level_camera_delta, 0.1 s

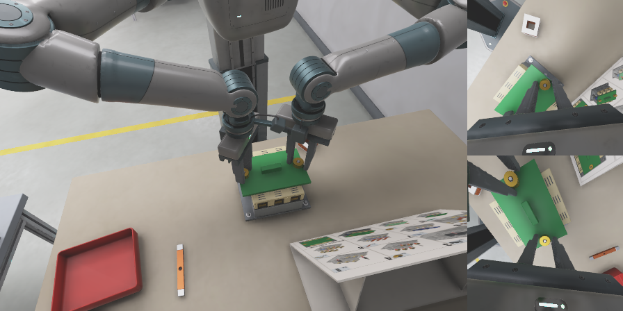R -24 559 392, 0 100 0, -43 0 -90, 36. L 125 560 419, 0 100 0, 86 0 -51, 36. Base. Camera 676, -7 78 63, 100 9 0

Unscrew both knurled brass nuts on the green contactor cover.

R500500500500567500500 L500500500500566500500 B500500500
